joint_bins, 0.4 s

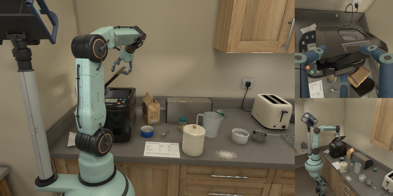R joints 24 -3 89 40 82 10, 447 -17 460, 36 51 -78, 81 -59 -1, 83, tips 0 -49 147, 42 24 147, -44 25 147. Torso joints 313. Base. Camera -643 -277 699, 93 7 -37, 8 -100 -1

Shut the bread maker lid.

164 161 147 167 149 78 144 128 128 128 128 128 128 129 127 127 128 128 128 128
